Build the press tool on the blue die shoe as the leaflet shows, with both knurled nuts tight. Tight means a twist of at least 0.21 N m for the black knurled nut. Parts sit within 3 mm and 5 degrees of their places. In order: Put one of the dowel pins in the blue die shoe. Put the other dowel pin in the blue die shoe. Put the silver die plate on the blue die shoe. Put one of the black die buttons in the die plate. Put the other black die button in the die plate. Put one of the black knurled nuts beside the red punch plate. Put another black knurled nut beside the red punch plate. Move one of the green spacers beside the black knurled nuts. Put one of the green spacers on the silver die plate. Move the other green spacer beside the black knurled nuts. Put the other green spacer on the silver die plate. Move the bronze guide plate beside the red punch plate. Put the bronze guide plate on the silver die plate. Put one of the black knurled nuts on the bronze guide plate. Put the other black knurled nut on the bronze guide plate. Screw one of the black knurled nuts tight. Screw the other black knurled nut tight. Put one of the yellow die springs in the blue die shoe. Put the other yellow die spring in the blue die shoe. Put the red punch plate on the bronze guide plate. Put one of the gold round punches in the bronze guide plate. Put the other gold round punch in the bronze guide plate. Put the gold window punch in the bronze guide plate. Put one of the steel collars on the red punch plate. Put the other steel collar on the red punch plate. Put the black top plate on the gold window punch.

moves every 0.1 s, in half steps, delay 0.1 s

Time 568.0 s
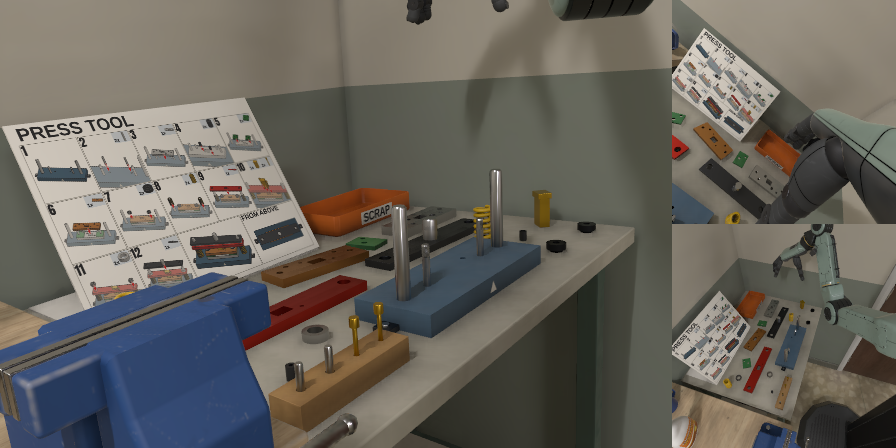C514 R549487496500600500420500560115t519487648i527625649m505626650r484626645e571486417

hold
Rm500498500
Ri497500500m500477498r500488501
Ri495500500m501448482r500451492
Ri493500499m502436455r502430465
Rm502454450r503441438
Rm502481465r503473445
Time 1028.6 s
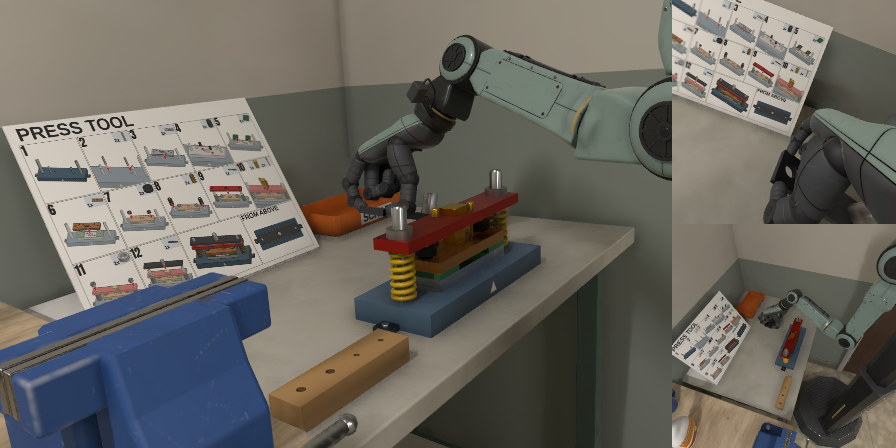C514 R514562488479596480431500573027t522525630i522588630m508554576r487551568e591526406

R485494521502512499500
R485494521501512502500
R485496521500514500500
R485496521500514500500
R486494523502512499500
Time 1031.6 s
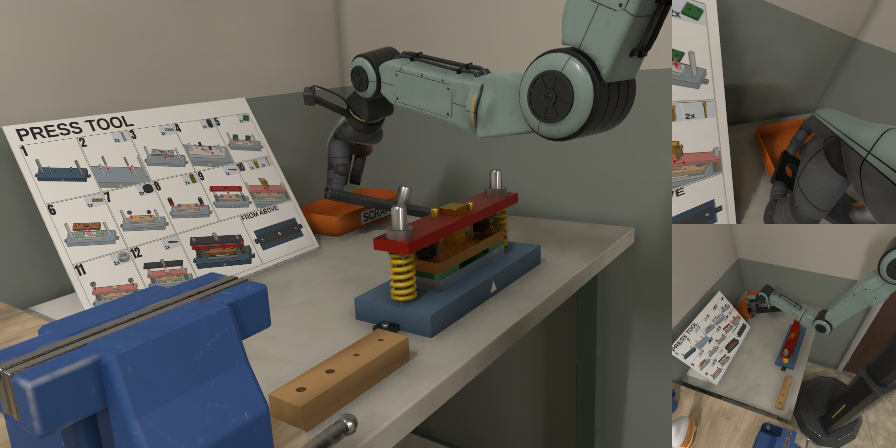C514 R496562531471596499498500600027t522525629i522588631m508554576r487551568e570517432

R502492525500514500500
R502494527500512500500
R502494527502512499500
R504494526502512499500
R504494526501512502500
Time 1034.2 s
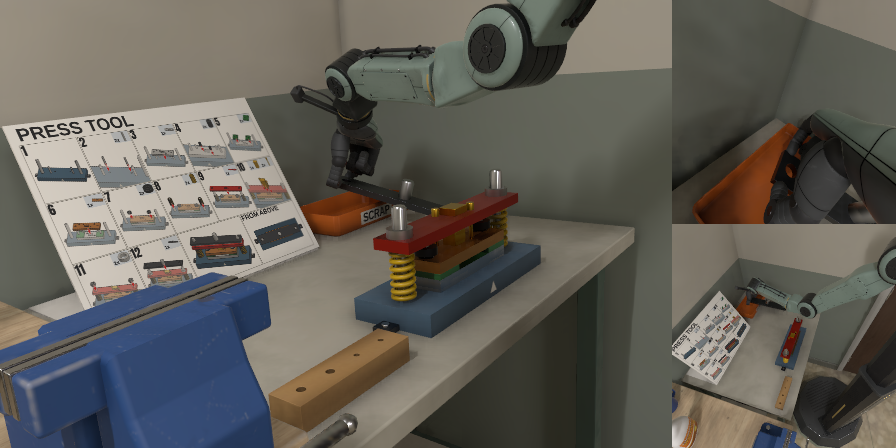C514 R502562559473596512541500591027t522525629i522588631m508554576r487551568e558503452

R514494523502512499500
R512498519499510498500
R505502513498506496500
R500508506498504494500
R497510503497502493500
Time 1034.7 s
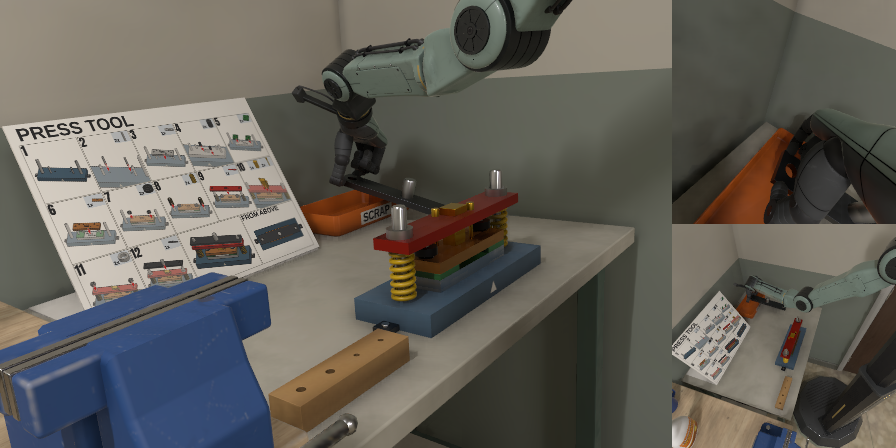C514 R505564565476596514550500587027t522525629i522588631m508554576r487551568e554495458

R496510502497500493500
R496510502497500493500
R498506501500500494500
R497498499504502494500
R498498496
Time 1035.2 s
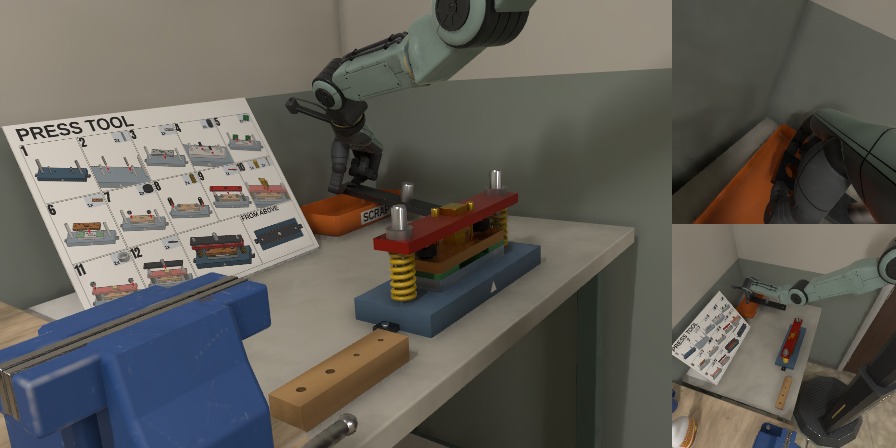C514 R504567565482598512551499586027t522525629i522588631m508554576r487551568e551490462

hold
hold
R500500500t500509498i501491497
Rt499500500i500499500
Rt500499500i500501500
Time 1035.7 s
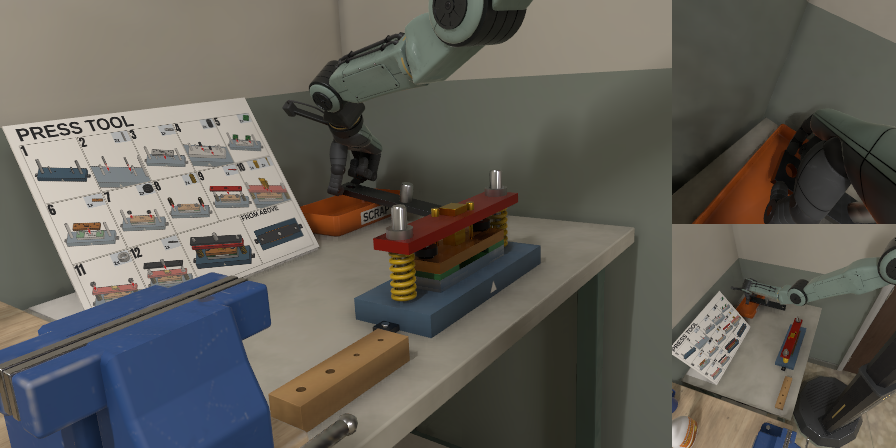C514 R504567565484598513551497586027t522525629i522588631m508554576r487551568e550489462

hold
Rt500499500i500500499
Rt500499500i500501500
Rt499496503i499503503
Rt499497503m500499502r500499502
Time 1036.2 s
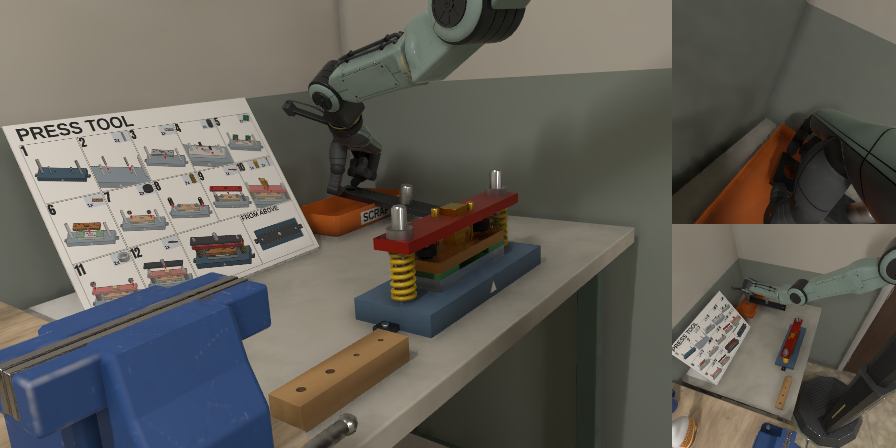C514 R504567565484598513551497586029t521523630i522590631m508554576r487551568e550489462

R500490500m500499503r500499503
R502468499m500499507r500499506
R502456499i500499500m500499508r500499507
R501460497m500500507r500499506
R500472500m500500506r500499505
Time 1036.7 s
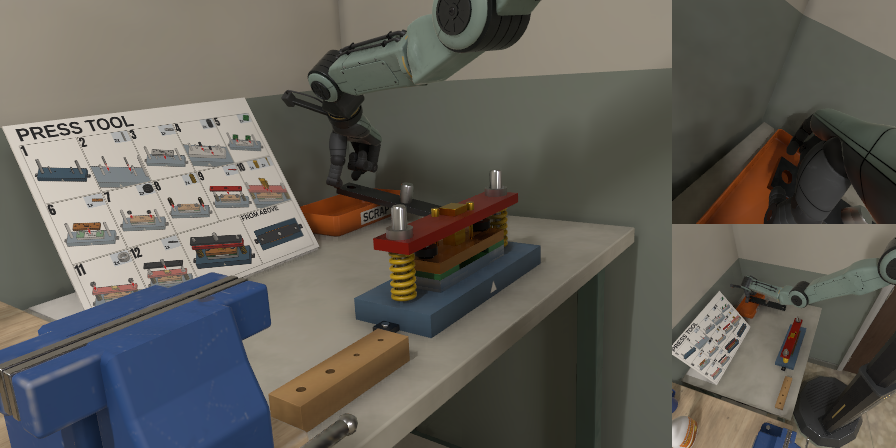C514 R504562565484598514551497586033t521520633i521593634m508552583r487549574e551491460

R500488500t500500499
hold
Rr500500501
hold
hold
Rt501500501i500501502m500500501
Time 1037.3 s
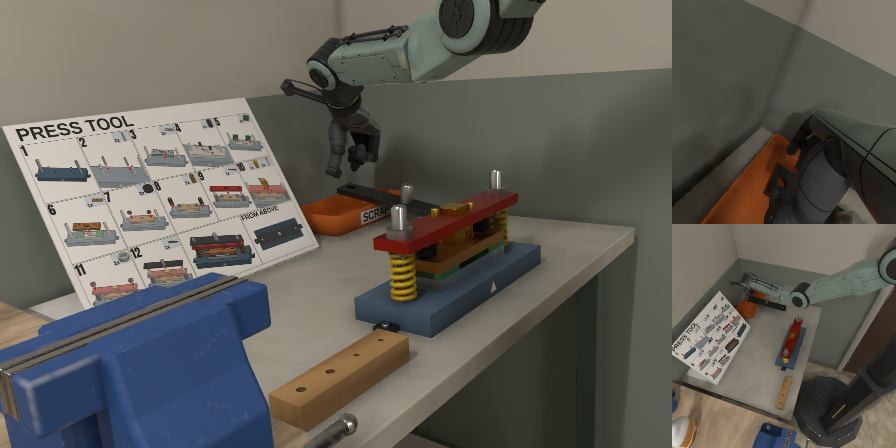C514 R504558565484598513551497586032t521520632i521592634m508552589r487548580e551492460

Rt501494508i501509510m499501514
Rt503483515i504521515m498514538
Rt500474514i504527512m499549555
Rt499475507i506521504m501563544
Rt500485501i507510500m502551519
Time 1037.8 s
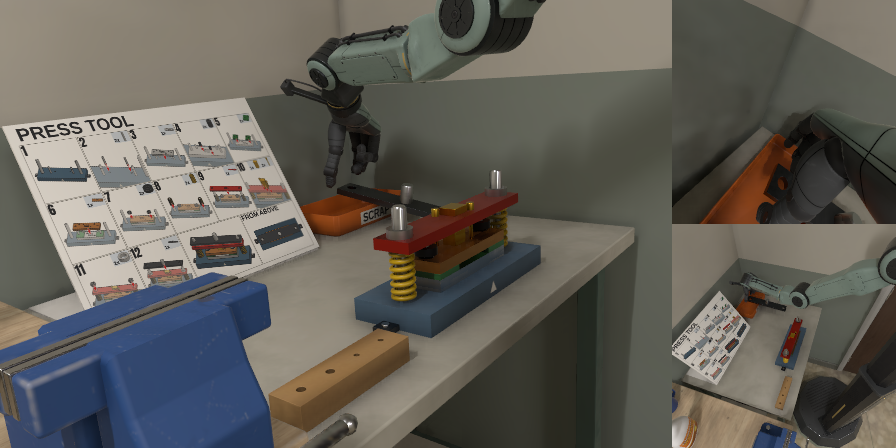C514 R504558565484598513551497586083t522498648i525619650m506581641r487548580e551492460

Rt498494500i505504500m502530503
Rt498497499m501514499
hold
Rt499499500
R505494496t499508501i500498500m500496500
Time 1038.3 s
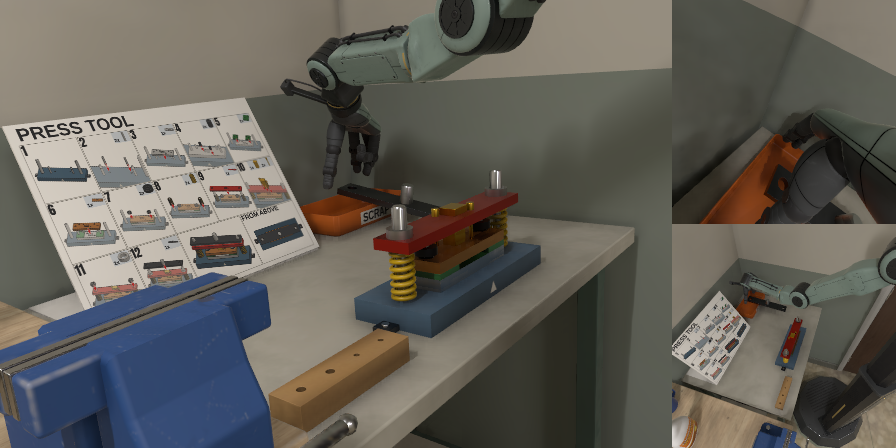C514 R504558565484598513551497586115t520487647i530624650m508625650r487548580e551492460

R517482489t500512501i500495500m500492500
R534478477t500513501i501493500m500490500
R553488465t500511500i501494499m500490500
R565500458t500511500i500495498m500490500
R573506453t500511500i500494499m500489500
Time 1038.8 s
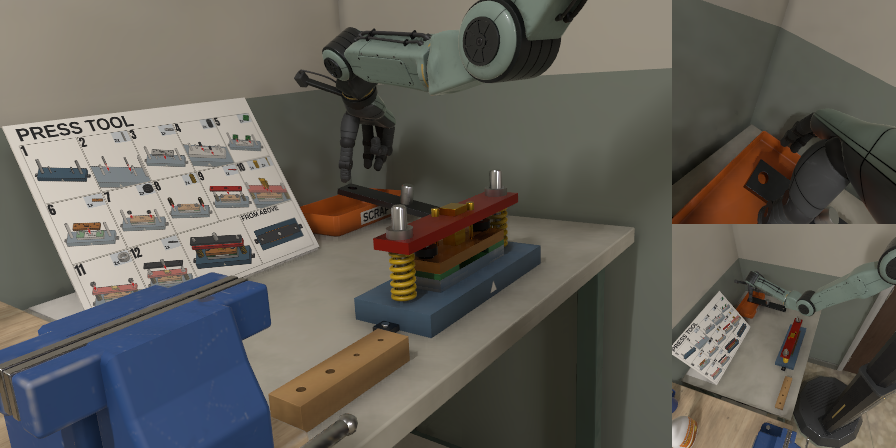C514 R513554559484598514551497586091t520503649i531613651m508613650r487548580e557501454

R579508450t500511500i500492499m500489500
R572508453500498500500t500505500i500490500m500489500
R561510460t500503500i500490500m500490500
R541518474t500503500i500494500m500495500
R521524487i500495500m500497500
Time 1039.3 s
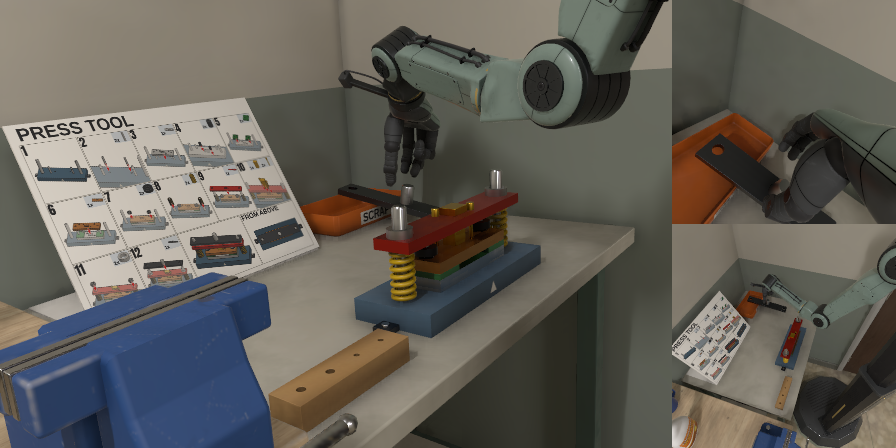C514 R531557547483598514550496586064t520514649i531600650m508596650r487548580e572515439

R507518497t500503500i500495500
R502510499t500505500i500496500m500496500r500500499
Rt499500500i500499500m500499500r500500501
Rt500503500i500498500m500498500r499500500
Rt500499500i500499500m500501500r500500501
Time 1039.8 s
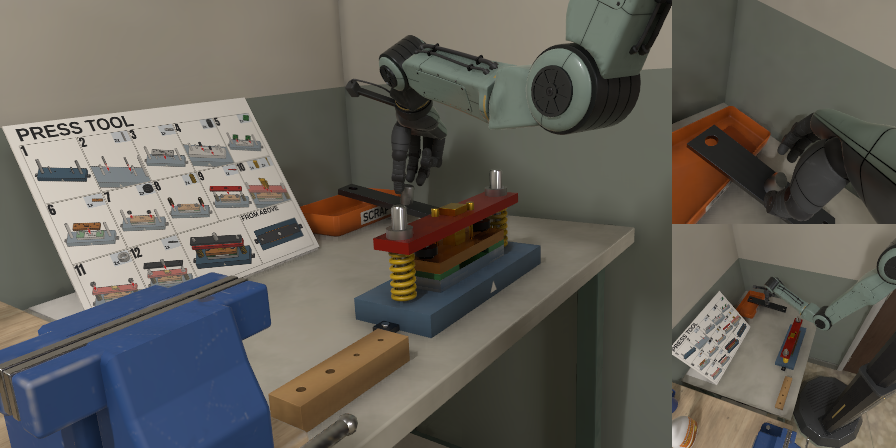C514 R533560547483598514551497586056t519519649i531595650m508593650r487548580e574516436

hold
Ri500501500
hold
hold
hold
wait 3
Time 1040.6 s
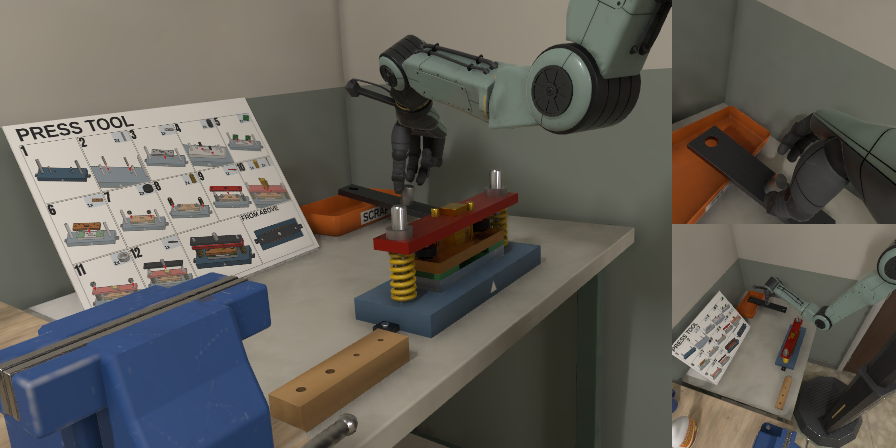C514 R533560547483598514551497586057t519518649i531594650m508594650r487548580e574516436

hold
hold
hold
hold
hold
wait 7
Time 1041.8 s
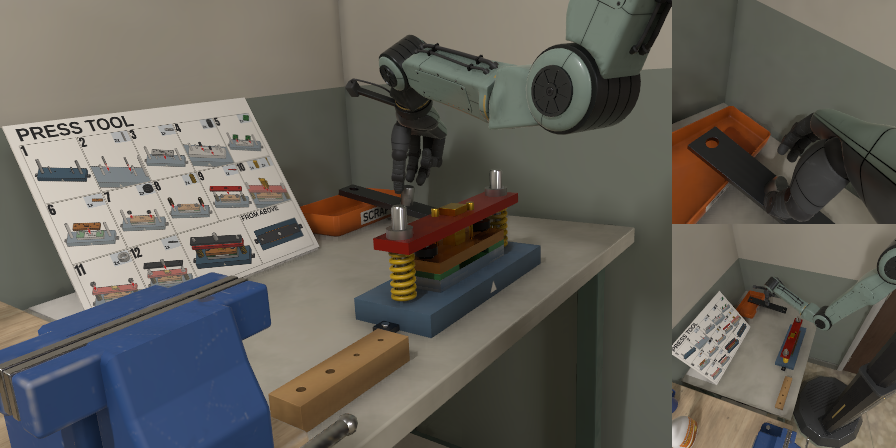C514 R533560547483598514551497586057t519518649i531594650m508594650r487548580e574516436

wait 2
R500502489497506499500
R501502480496512500500
R501502480498510501500
R500502485498508501500
R501502491
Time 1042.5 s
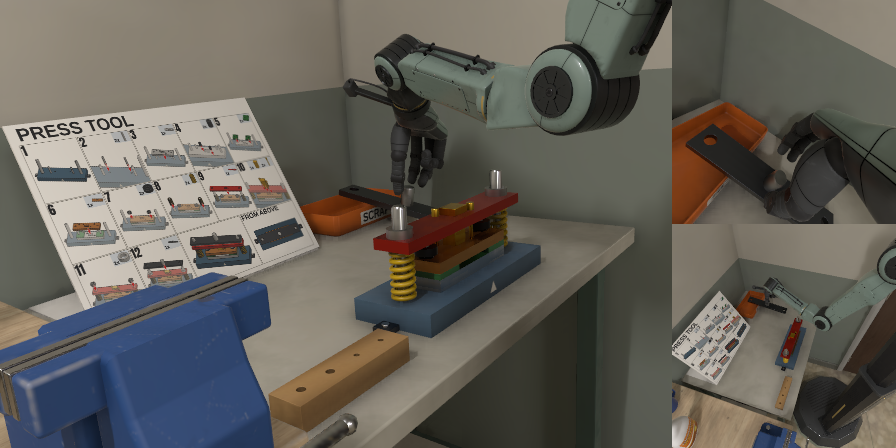C514 R533560544484598513556498583057t519518649i531594650m508594650r487548580e573517435

R500502496497502499500
R499502498
hold
hold
hold
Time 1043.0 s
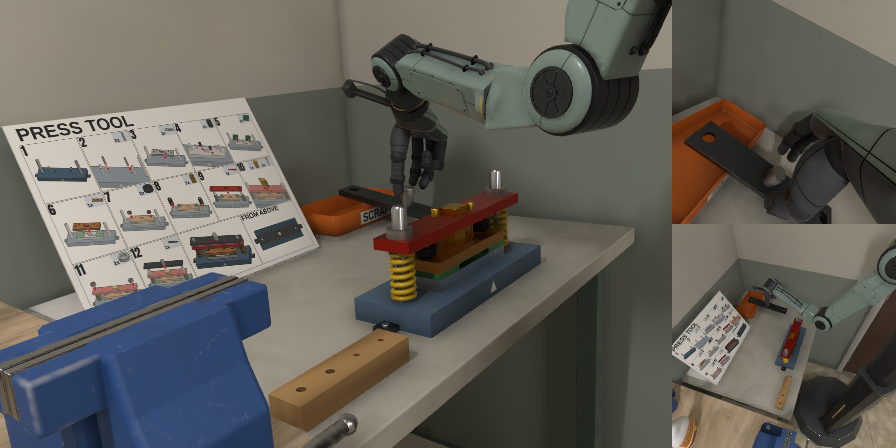C514 R533561542485598512558499582057t519518649i531594650m508594650r487548580e573517435

hold
hold
hold
hold
hold
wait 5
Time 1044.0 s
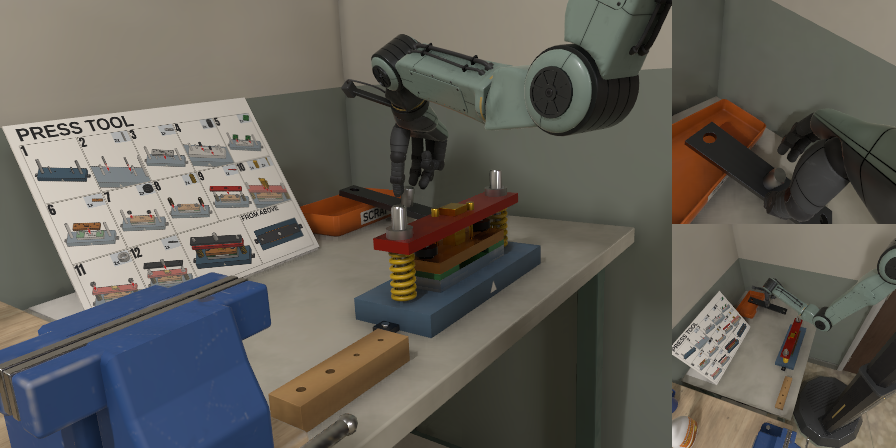C514 R533561542485598512558499582057t519518649i531594650m508594650r487548580e573517435

R497524497500504500500
R492550497502506499500
R491556499502504499500
R493550505
R493538505
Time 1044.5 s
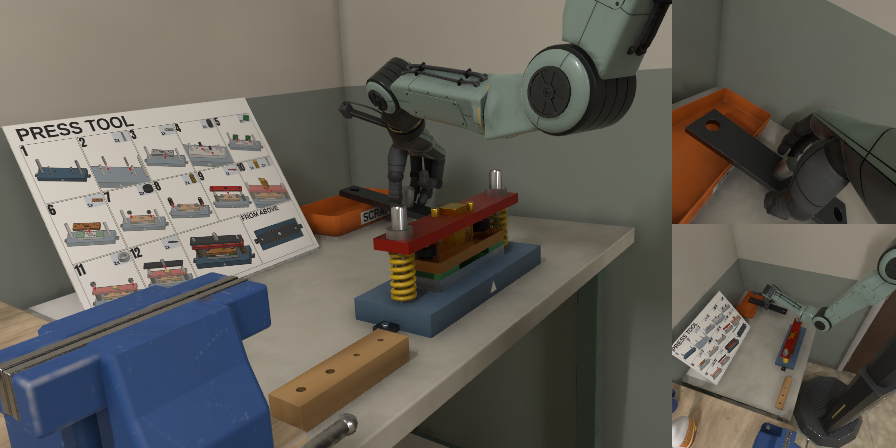C514 R531572542485598513560498580057t519518649i531594650m508594650r487548580e572516436

R497526503
R499512503
hold
hold
Rt500502500i500498500m500499500
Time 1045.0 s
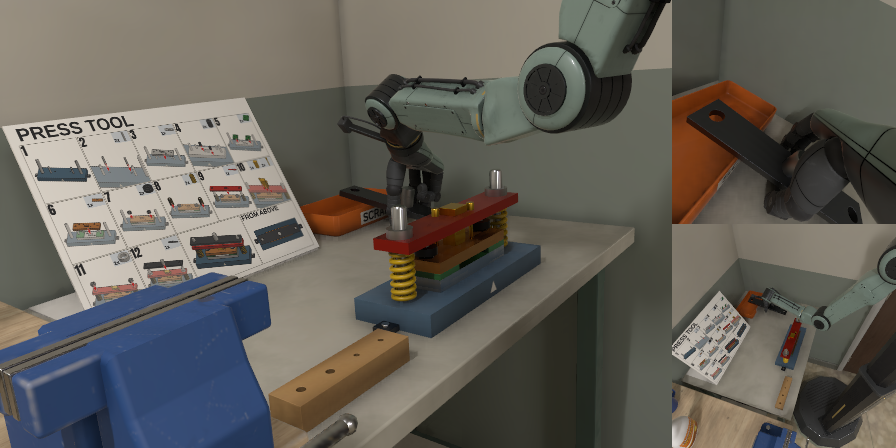C514 R531575543485598513560498580057t519518649i531594650m508594650r487548580e571516436

Rt500505500i500495500m500495500
hold
Rt500505500i500495500m500495500
Rt500504500i500495500m500495500
Rt500504500i500495500m500495500
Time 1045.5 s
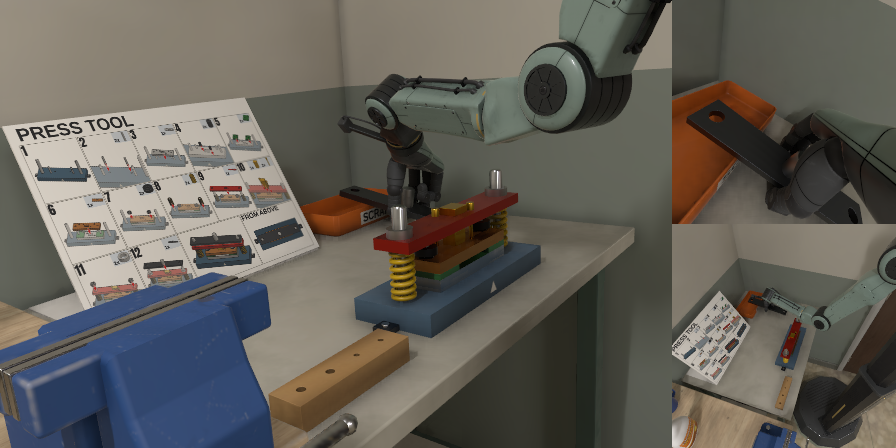C514 R531575543485598513560498580045t519524649i531588650m508588650r487548580e571516436

Rt500499500i500495500m500495500
Ri500495500m500495500
Ri500495500m500495500
Ri500501500m500495500
Ri500501500m500495500
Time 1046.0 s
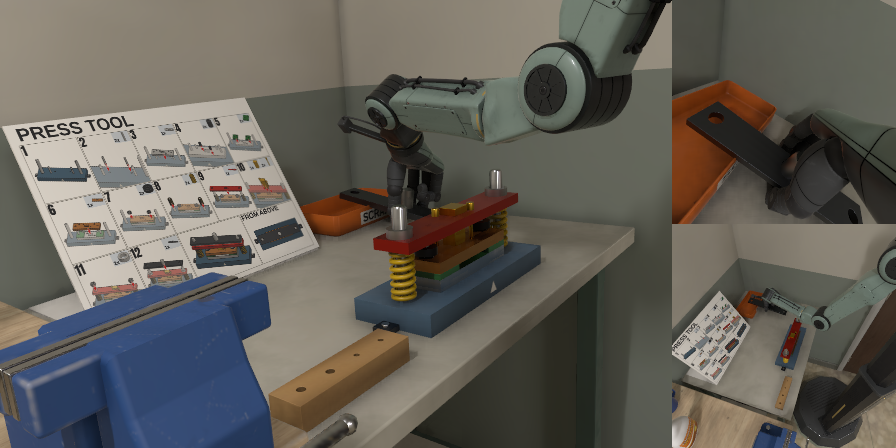C514 R531575543485598513560498580039t519522649i531583650m508579650r487548580e571516436

Rt500502500i500499500m500501500
Rt500506499i500495499m500500499r500500499
Rt501510499i500493499m500498499r500500496
Rt501511498m500495498
Ri499494499r500500496
Rr500500497
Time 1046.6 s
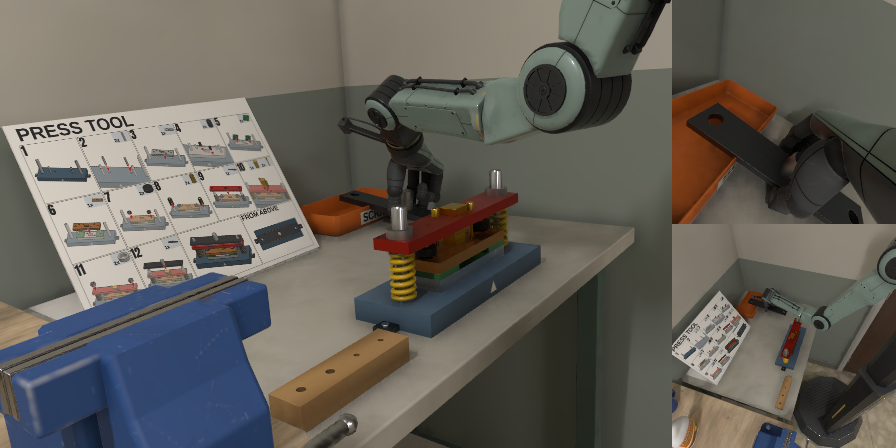C514 R531576543485598513560498580038t519523649i531582650m508579650r487548577e571516436

R500492500r500500497
Rr500500497
R500490500r500501497
hold
Rr500501497
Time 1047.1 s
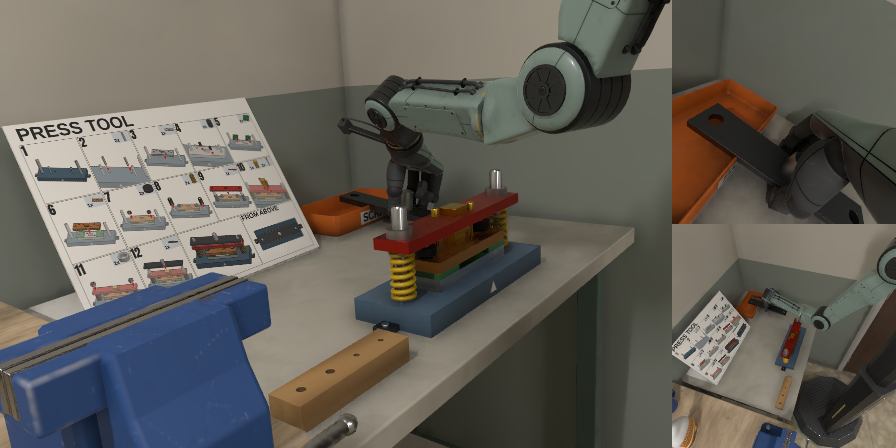C514 R531576543485598513560498580037t519524648i531582650m508579649r487549572e571516436

hold
Rt500507499i500493499m500498500r500501497
Rt501512498i499491498m500496499
R502494499t501514498i499490498m500495499r500502499
hold
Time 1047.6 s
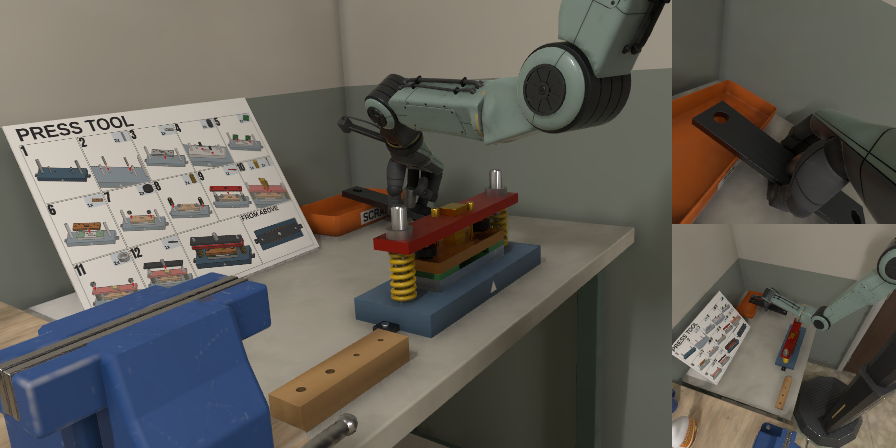C514 R531575543485598513560499580031t520528648i531581650m508575649r487552568e571516436

hold
hold
Rt501517496i499489497m499495498
Rt502521495i499487496m499493497
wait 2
Ri498488497m500497499r500500499
hold
R501498497500500500500
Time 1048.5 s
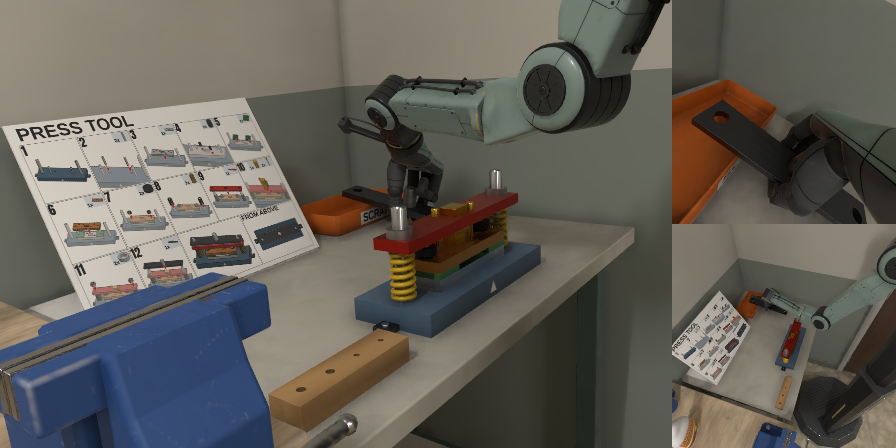C514 R531576543485598513560499580026t519530648i531579649m508572648r487552567e571516436

hold
hold
hold
R502498499
hold
hold
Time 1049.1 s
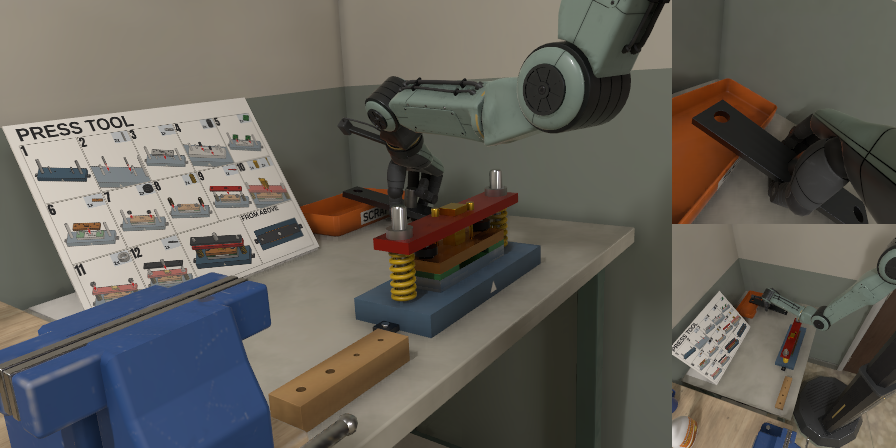C514 R531576543485598513560499580025t520531648i530579649m508572648r487552567e571516436

hold
Rt502516496
Rt501508499i499494499m500498500
Rt500499500i500500501m500500501
Ri500501500m500501500
R499498498
Rt500501499i500500499m500502499
Rt500500499i500501500m500502500
Rt500496500i500504500m500506500r500499501
Rt500494501i500505500m500512501r500498506
Rt500494501i500505500m500514501r500496508
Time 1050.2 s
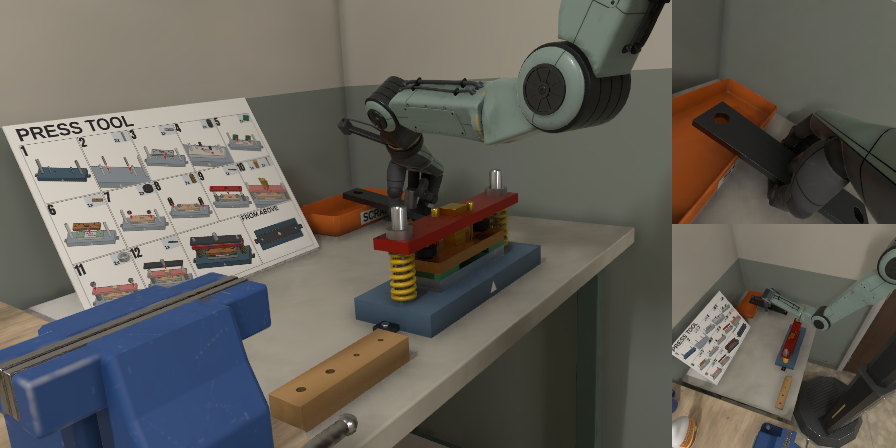C514 R531576543485598513560499580033t519527647i530583650m508576648r487552567e571516436

Rt500497501i500503500m500509501r500497508
R503496497500502500500t500501500i500501500m500502500r500499506
R506490493501504497500i500499500m500498500r500501504
R506490493503504497500t500503500r500501503
R506496493501502497500
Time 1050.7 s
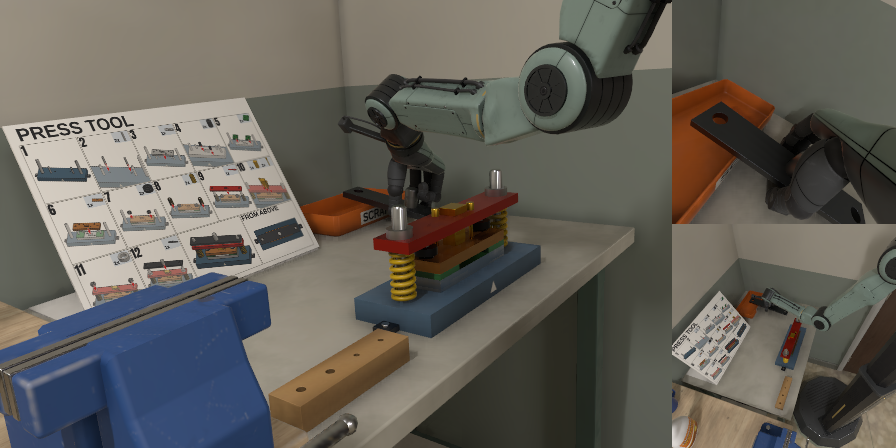C514 R532575542486598514562497579044t519524648i530587650m508588649r487548578e571516435

hold
R501500497501500497500t500502500i500498500
Rt500506499i500496499m500497499r500500497
R500498500500500500500t501509499i500495499m500496499
Rr500500496
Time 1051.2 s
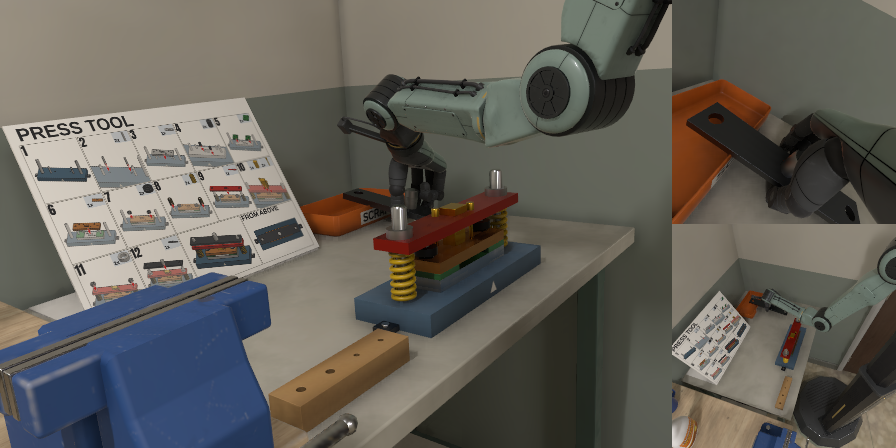C514 R532575541488598515562496578043t520525649i531587650m508587649r487549579e571517435

Rr500500497
Ri499495499m500496499r500500497
Rr500500497
Rr500501497
Rt500511498i500494499m500496499r500501497
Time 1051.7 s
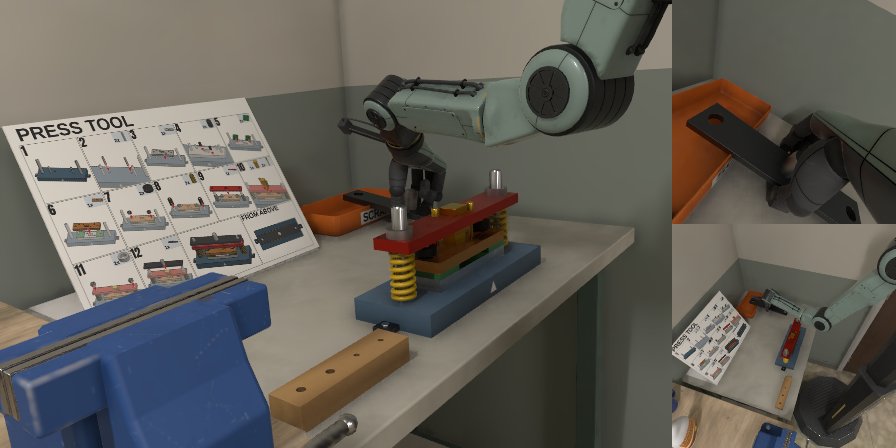C514 R532575541488598514562496578041t520526649i530586650m508586649r487549573e571516435

Rt501514497i500493499m500494499r500501497
Rt501515497i499492499r500501497
Rt501515497i499491499m500493498
Rt501515497r500501498
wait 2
Rt502518496i499490498m500493498
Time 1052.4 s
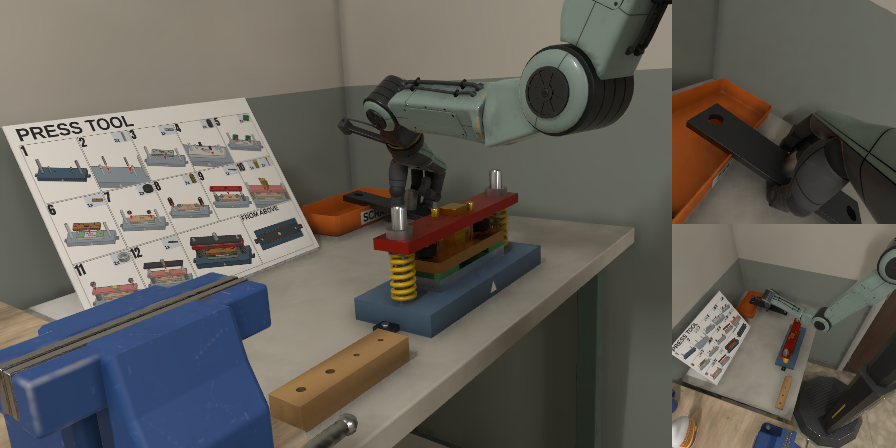C514 R532575541488598514562496578040t519526648i531586650m508585650r487551568e571516435

Rt502522495i499488497m500491497
Rt502523495
Rt502519495i499488497m499492498
Ri499487497
hold
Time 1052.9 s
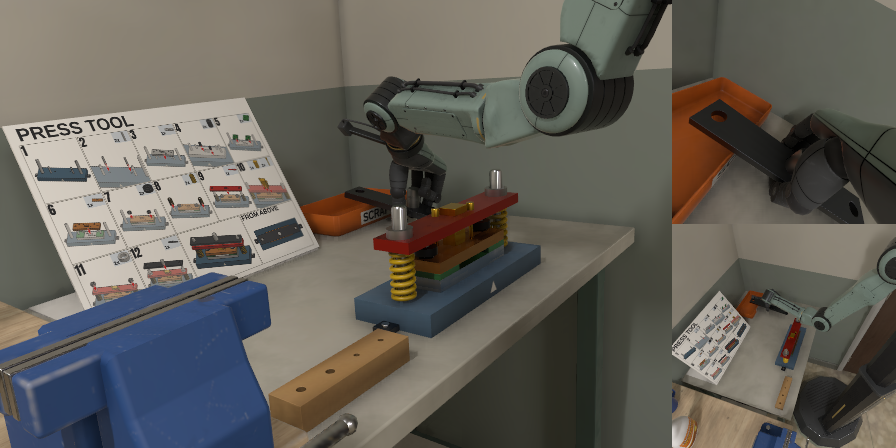C514 R532576541488598514562496578029t519533647i530583649m508579648r487551568e571516435

Rm500496498
R501486497498500496500
R501482497495500493500
R499480498494500492500
R500478500494500490500
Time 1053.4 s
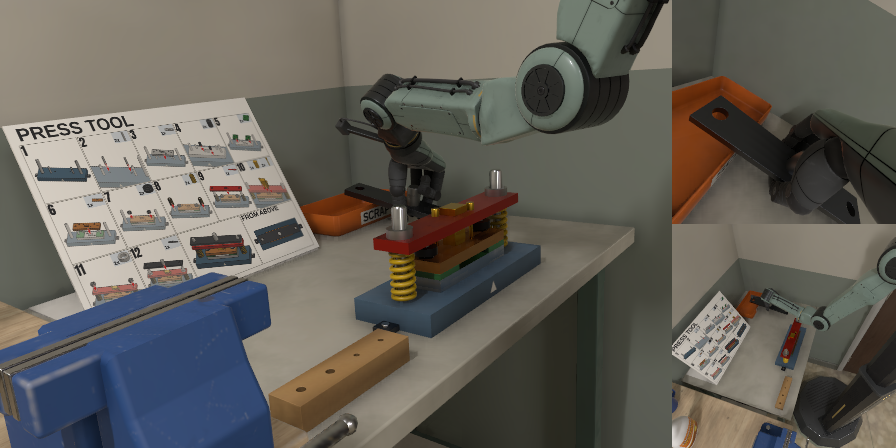C514 R533575541491599512562496578027t519533647i531582649m508577648r487551568e571516436

R500478500491500489500
R500476500490500487500
R499478498491500489500
R499472498494500492500
R501476497498500494500
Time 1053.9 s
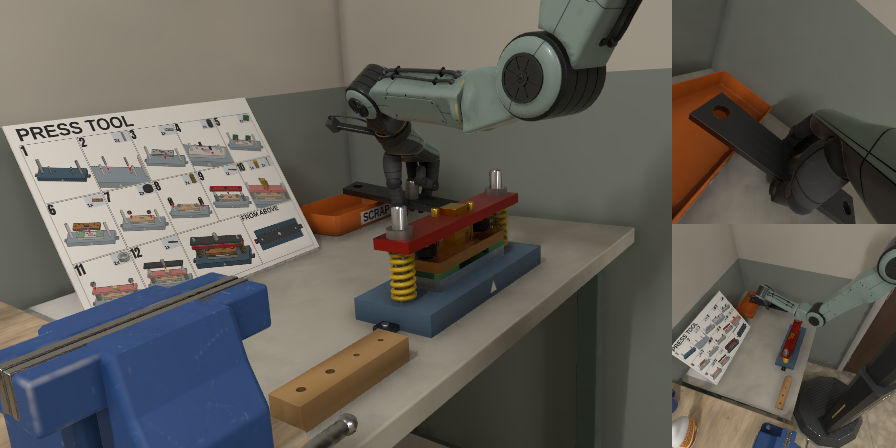C514 R533571541502600504562496579027t519533647i531581649m508577648r487551568e566512441

hold
R501490497497500499500
hold
hold
hold
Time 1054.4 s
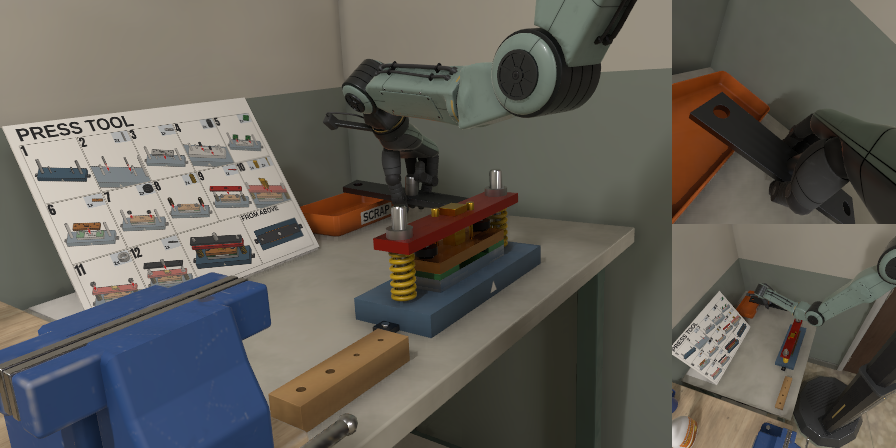C514 R533570541503600502562496579027t519533647i531581649m508578648r487551568e565511442

R501488497502500499500
R500490496
hold
hold
hold
hold
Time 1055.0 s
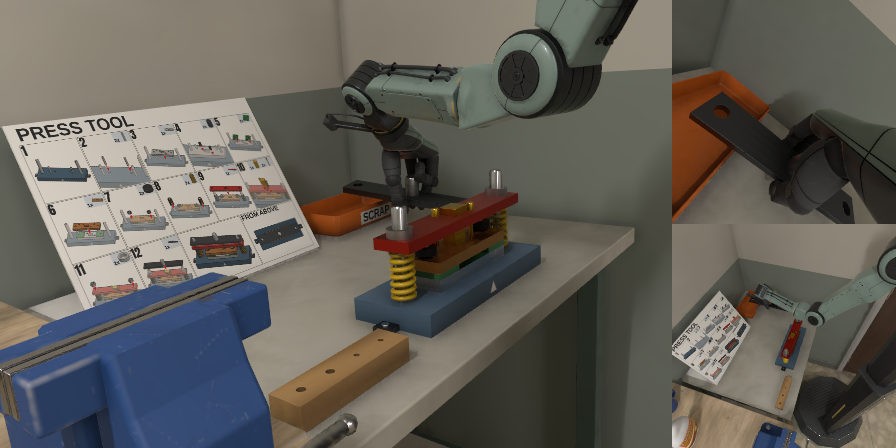C514 R533570541503600503562496579027t519533647i531581649m508578648r487551568e565511442

R501486497497500499500
R502480499
R500478500496500500500
R499478498493500499500
R499476498495500498500
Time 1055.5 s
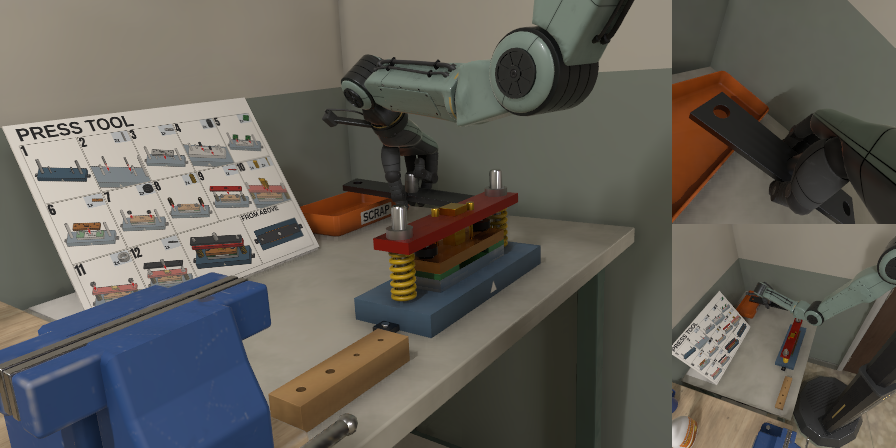C514 R533569541504600500562498579027t519533647i531581649m508578648r487551568e565511443

R502476499495500498500t503518495m500497499
R502474499493500499500
R500476500493500499500
R500478500495500498500
R502478499495500498500
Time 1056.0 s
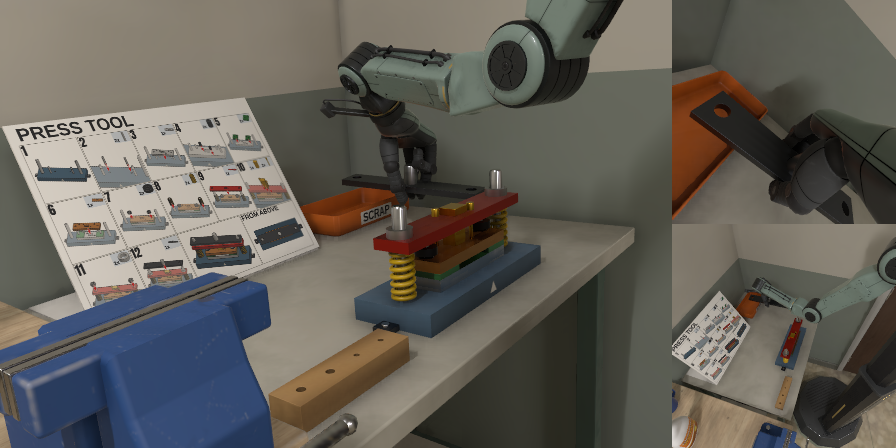C514 R533565540506600493561502579027t520533648i531581649m508578648r487551568e563508446

R502478499495500498500
R500482500
R501486497
R501488497499500498500
hold
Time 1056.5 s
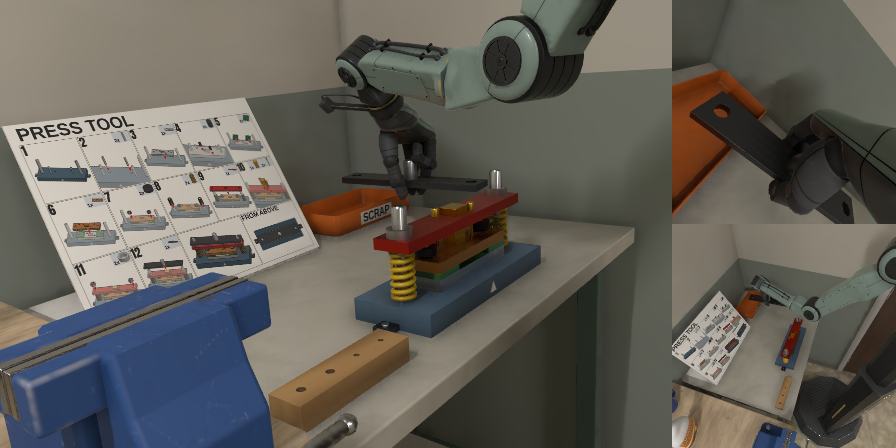C514 R533563540507599490562504579027t520533648i531581649m508578648r487551568e562507448

hold
hold
R501470493500496500500
R501452487500492500500
R502450478503486501500
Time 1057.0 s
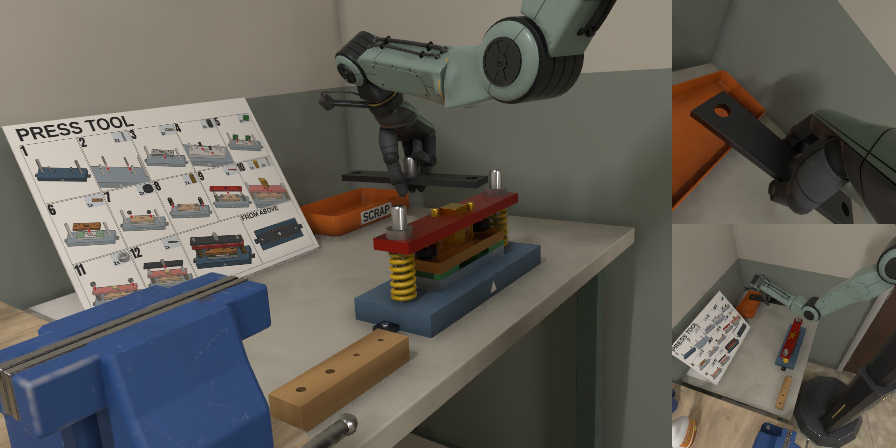C514 R533560540507599490560504580027t520533648i531581649m508578648r487551568e562507447

R503458471500482500500
R503462466500480500500t501518495m500497499
R500460470500478500500
R500464470499478498500
R501468471500480500500
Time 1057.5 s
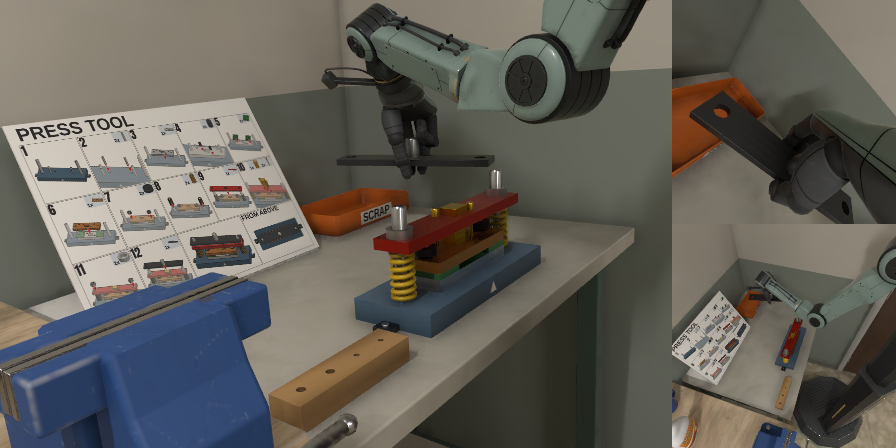C514 R534550531509599492542503590027t519533647i531581649m508578648r487551568e568514438

R502488478500486500500
R501504487500492500500
R500504496
R500496500
hold
